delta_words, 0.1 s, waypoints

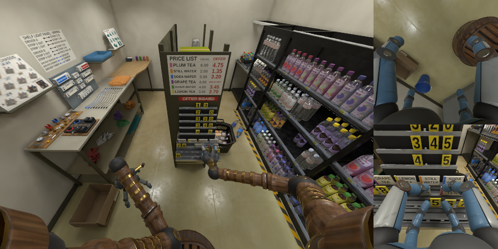R 174 860 628, 0 36 93, 71 65 -26, 52, tips 0 -36 179, 36 0 179, 0 36 179, -36 0 179. L -356 874 326, 0 100 0, 100 0 0, 195, tips 0 110 179, 110 0 179, 0 -110 179, -110 0 179. Base. Head 0 43. Camera 973, 0 68 73, 100 0 0

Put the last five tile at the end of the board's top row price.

R left 1 down 4 tipaway 0 open 1t500500500i500500500m500501500r499500500 L right 0 tipaway 0 B500500500 E500500
